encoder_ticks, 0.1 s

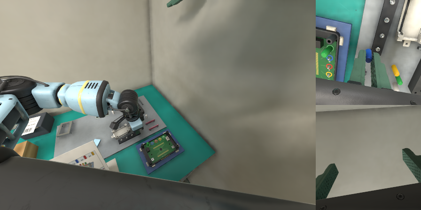R joints 161 2 -137 66 -27 19 -95, 632 54 1461, 76 56 -33, -17 -33 -93, 110. L joints 102 40 -104 116 -98 77 -155, 397 159 936, 1 0 -100, 79 61 0, 11. Torso joints 493. Base. Camera 127 11 1418, 69 9 -71, 14 -99 0
3878,2069,491,2801,1744,2266,962,110,3208,2500,859,3363,930,2919,282,11,493,0,0,2048

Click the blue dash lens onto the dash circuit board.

3880,2069,491,2801,1745,2267,963,110,3234,2499,872,3375,960,2938,287,0,492,0,0,2048
